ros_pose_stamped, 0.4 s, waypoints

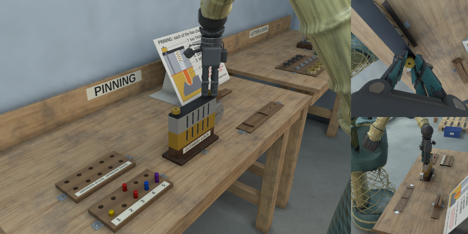R 529 -518 182, -1 0 -100, 29 -96 0, 21. Camera 303 390 564, 32 -83 -46, -94 -35 -1
pose: {position: {x: 0.5288, y: -0.5179, z: 0.1823}, orientation: {x: 0.989, y: 0.145, z: -0.003, w: 0.002}}
gripper: {position: 0.0209}

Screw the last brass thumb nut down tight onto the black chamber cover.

pose: {position: {x: 0.5298, y: -0.5181, z: 0.1834}, orientation: {x: 0.865, y: 0.502, z: -0.001, w: -0.001}}
gripper: {position: 0.0350}
